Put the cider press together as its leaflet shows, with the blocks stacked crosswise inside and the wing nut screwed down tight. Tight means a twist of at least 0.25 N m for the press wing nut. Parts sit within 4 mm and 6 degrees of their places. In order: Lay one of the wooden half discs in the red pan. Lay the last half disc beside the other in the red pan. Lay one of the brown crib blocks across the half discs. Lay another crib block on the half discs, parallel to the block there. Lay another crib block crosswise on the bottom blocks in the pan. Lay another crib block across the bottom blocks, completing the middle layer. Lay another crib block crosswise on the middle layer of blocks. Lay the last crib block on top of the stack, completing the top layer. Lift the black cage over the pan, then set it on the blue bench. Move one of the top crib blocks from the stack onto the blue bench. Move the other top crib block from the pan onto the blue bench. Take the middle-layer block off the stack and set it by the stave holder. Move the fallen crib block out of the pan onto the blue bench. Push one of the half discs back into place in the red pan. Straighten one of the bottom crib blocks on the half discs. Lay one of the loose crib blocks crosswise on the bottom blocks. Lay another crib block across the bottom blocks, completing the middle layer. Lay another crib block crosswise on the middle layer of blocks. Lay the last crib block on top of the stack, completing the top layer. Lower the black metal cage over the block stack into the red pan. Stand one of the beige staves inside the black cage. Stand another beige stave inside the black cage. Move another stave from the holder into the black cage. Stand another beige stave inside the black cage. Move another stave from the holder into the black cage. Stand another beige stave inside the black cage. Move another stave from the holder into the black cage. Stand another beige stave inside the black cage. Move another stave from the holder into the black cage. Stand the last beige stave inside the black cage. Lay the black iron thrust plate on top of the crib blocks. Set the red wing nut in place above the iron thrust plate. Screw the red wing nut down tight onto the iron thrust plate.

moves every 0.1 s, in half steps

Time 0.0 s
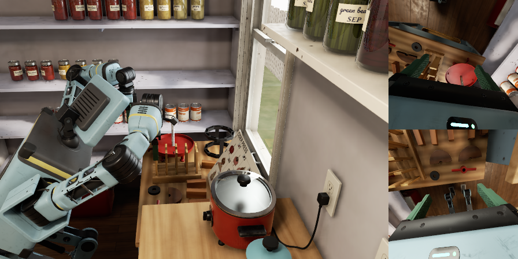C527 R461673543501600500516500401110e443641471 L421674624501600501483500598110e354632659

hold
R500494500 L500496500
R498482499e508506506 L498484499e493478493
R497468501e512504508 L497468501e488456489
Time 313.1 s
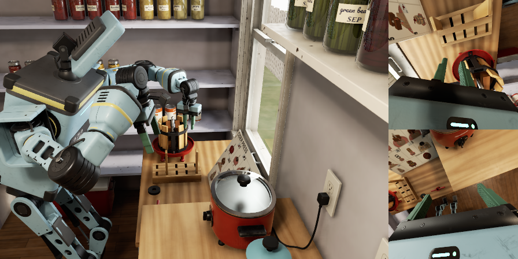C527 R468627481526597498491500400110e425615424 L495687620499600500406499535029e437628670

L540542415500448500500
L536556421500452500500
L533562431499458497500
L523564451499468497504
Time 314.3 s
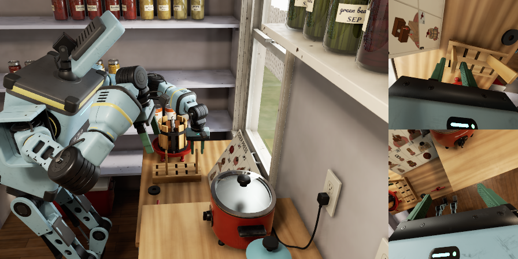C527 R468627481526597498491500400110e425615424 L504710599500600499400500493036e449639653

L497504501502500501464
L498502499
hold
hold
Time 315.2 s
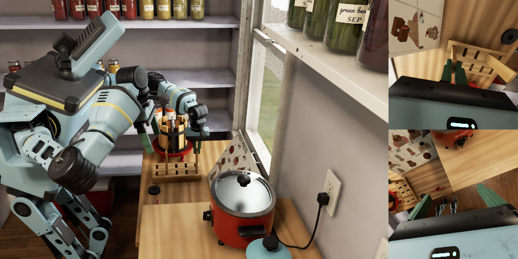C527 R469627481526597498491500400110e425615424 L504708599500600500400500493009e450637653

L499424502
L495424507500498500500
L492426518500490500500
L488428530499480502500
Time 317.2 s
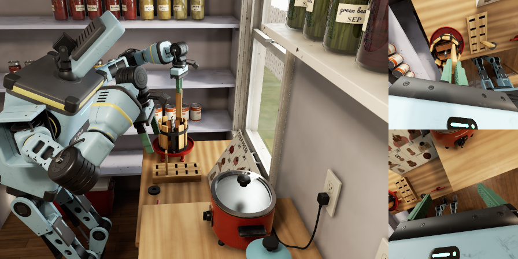C527 R468627481526597498491500400110e425615424 L481650654499600499464499407009e414618686

L466496579499462502500
L466498579500462500500
L467502577500462500500
L468508574500464500500
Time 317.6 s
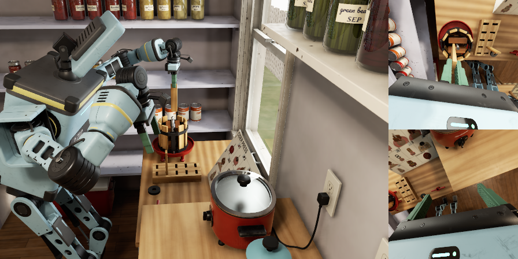C527 R468627481526597498491500400110e425615424 L474649671500600498492498400009e403620690

L475528559500472500500
L483550543500482500500
L490566522501490503500
L495568507
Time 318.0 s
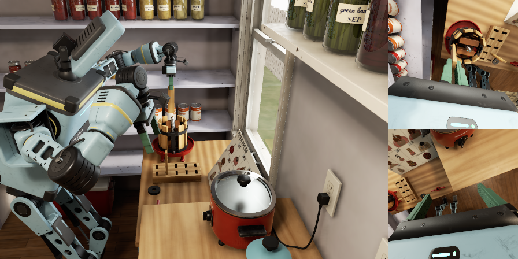C527 R468627481526597498491500400110e425615424 L470656680500600498507498400009e396622692

L500548500500500500500
L501524498
L500508500
L500502500
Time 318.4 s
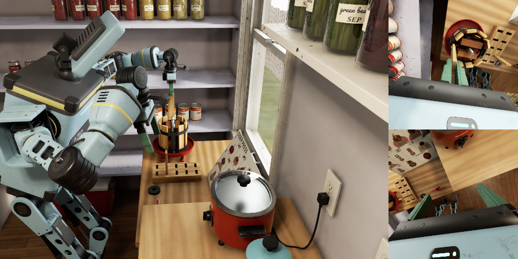C527 R468627481526597498491500400110e425615424 L470665680499600498507498400009e394623692

hold
hold
L500500500
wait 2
L502504501
L504510501503500499500
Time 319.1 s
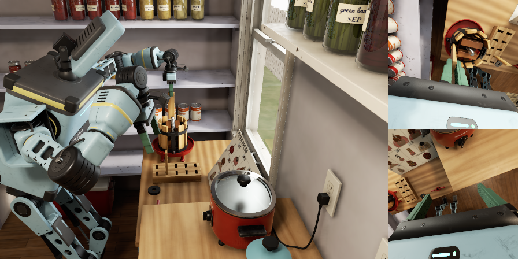C527 R468627481526597498491500400110e425615424 L470666681499600498507498400009e394623692

L504512501
L504512501
L502514501501498498500
L500518500
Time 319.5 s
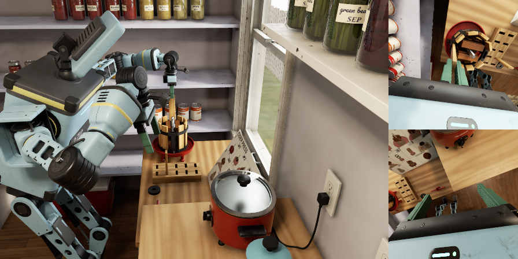C527 R469627481526597498491500400110e425615424 L471669681500600499508499400009e394623692

L500512500
hold
hold
hold
L499532497
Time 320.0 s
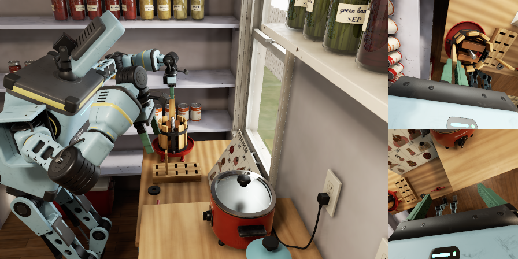C527 R468627481526597498491500400110e425615424 L471670681501600499508499400009e394624693

L499562497
L499576497
L501574498
L499574497
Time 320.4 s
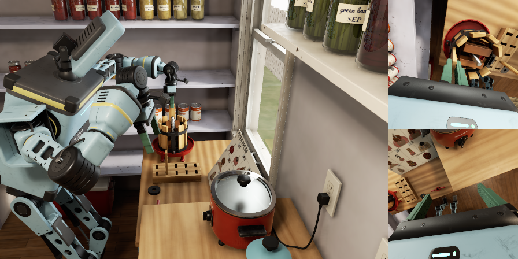C527 R468627481526597498491500400110e425615424 L471685680501600499508499400009e394625693

L499570497502500501500
L499550497
L500532500
L500526500
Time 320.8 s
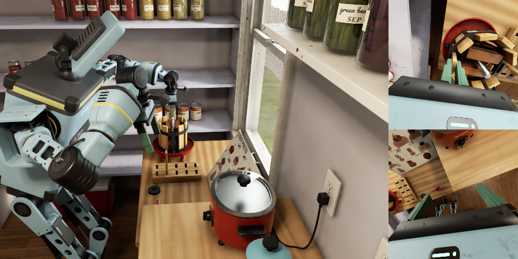C527 R469627481526597498491500400110e425615424 L470696680500600500507500400009e395626692

L500526500
L500516500
hold
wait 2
L500500500
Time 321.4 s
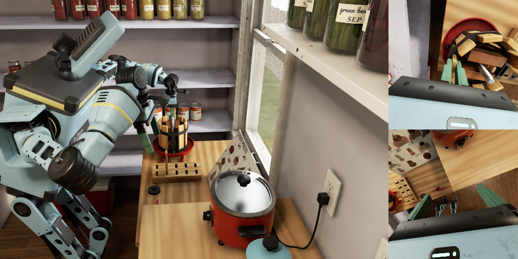C527 R468627481526597498491500400110e425615424 L470700680500600500507500400009e396627692

hold
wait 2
L500500500500500500516
hold
hold
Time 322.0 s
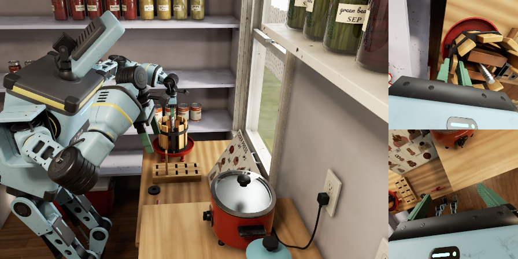C527 R468627481526597498491500400110e425615424 L470700680500600500507500400025e395627692

hold
L499490497
L494460494500504500500
L481436481500512500500
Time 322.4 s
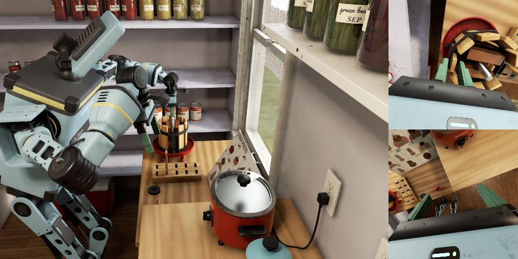C527 R469627481526597498491500400110e425615424 L470696679500600500506500400025e394626692

L459430460500528500500
L446438437500542500500
L452450418500548500500
L472464405499550502503
